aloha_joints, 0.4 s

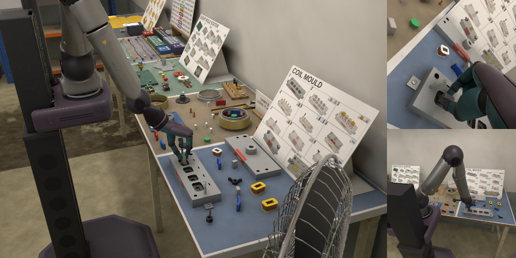R joints 84 40 25 126 -64 -18 -4, 330 -300 53, 4 -18 -98, 100 -1 4, 0, tips 15 38 124, 16 57 125, 7 45 62, -10 42 56, -22 41 51. Torso joints 694. Base. Camera 46 -1335 706, 26 85 -46, 95 -32 -4
[1.462, 0.693, 0.428, 2.200, -1.119, -0.320, -0.065, 0.00, 0.015, 0.038, 0.124, 0.016, 0.057, 0.125, 0.007, 0.045, 0.062, -0.010, 0.042, 0.056, -0.022, 0.041, 0.051, 0.694, 0.000, 0.000, 0.000]

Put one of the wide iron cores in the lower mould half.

[1.448, 0.699, 0.411, 2.202, -1.095, -0.331, -0.090, 0.00, 0.017, 0.054, 0.118, 0.019, 0.041, 0.118, 0.007, 0.045, 0.062, -0.010, 0.041, 0.057, -0.021, 0.041, 0.051, 0.694, 0.000, 0.000, 0.000]
